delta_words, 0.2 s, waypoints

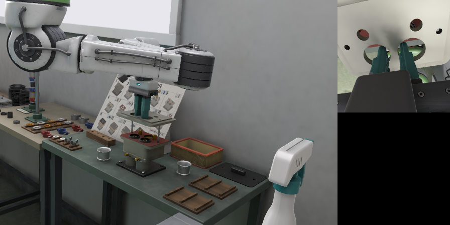R -70 303 1163, 0 100 0, 76 0 -65, 21. Base. Camera 1306, 2 24 97, 100 -8 0

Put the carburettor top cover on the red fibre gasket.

R down 16 tipaway 0 close 12 B500500500
